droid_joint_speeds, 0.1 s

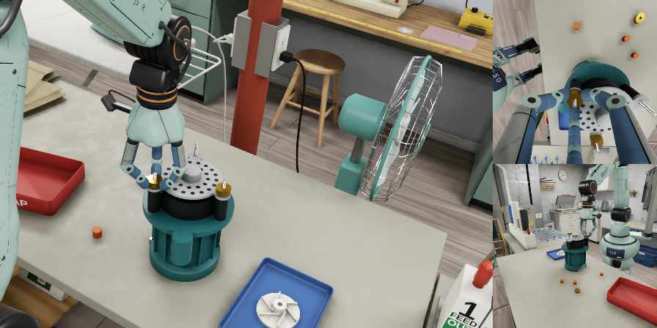R joints 17 5 115 3 52 34, 374 -114 212, 1 0 -100, 60 -80 1, 21, tips 0 -18 146, 15 10 147, -17 8 146. Torso joints 248. Base. Camera -286 -227 733, 82 -4 -58, 4 -99 13

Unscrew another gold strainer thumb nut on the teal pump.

[0.01, -0.01, 0.00, 0.04, 0.01, -2.28, 0.96, 0.000, 0.000, 0.000, 0.000, 0.000, 0.000, 0.000, 0.000, 0.000, 0.000, 0.000, 0.000, 0.00]
